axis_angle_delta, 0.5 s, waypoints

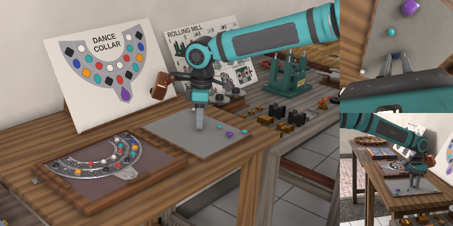R 717 -2 844, 0 0 -100, -34 94 0, 24. Camera 255 1126 1450, 40 -81 -43, -89 -45 1

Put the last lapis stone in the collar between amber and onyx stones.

position: 0.0 0.1 0.2; rotation: -0.84 -0.48 -0.25 0.2; gripper: 0.0
